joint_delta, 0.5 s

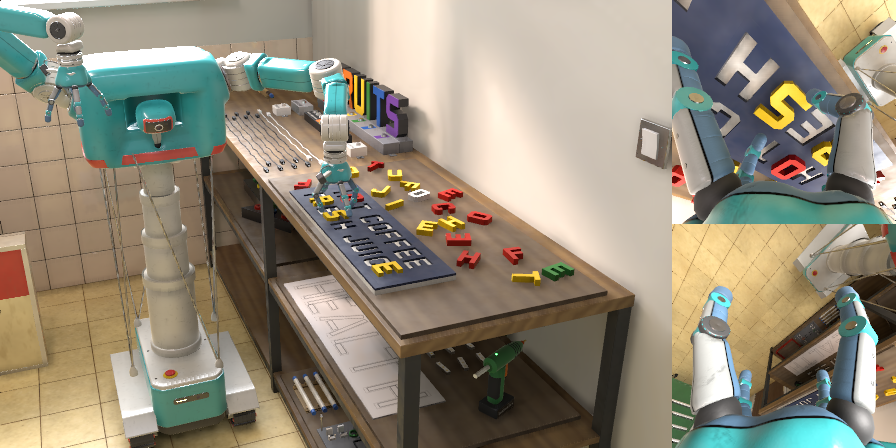R joints 141 70 -111 113 -47 82 147, 359 -217 323, 0 0 -100, 0 100 0, 126, tips 0 -73 123, 72 0 123, 0 72 123, -72 0 123. L joints 81 59 -86 67 -80 76 -68, 568 388 60, 1 0 -100, 0 -100 0, 66, tips 0 40 123, 98 0 107, 0 -40 123, -98 0 107. Torso joints 440. Base. Camera 2370 -269 844, -86 31 -40, 35 94 -2

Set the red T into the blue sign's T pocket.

R500500500499500501500500 L479721473741502456610501t500500500i499500501m500500500r502500502
